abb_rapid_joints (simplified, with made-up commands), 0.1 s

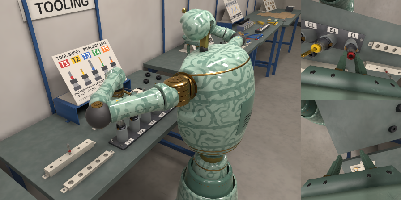R joints 115 89 -85 113 -134 139 -114, 370 -459 1069, 1 1 -100, 100 -4 1, 54. L joints 94 68 -82 132 128 -114 101, 374 275 967, 0 -1 -100, 0 100 -1, 24. Torso joints 289. Base. Camera -358 976 1602, 53 -69 -48, -80 -59 -4
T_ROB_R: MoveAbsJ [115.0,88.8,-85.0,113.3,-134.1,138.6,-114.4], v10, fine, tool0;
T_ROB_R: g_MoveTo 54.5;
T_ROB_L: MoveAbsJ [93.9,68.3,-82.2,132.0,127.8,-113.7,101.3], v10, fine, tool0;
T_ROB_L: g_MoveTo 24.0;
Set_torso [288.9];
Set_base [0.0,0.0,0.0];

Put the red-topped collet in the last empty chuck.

T_ROB_R: MoveAbsJ [115.0,88.6,-85.0,113.2,-134.1,138.7,-114.3], v10, fine, tool0;
T_ROB_L: MoveAbsJ [93.5,68.3,-82.3,131.9,127.3,-113.4,101.0], v20, fine, tool0;
T_ROB_L: g_MoveTo 0.0;
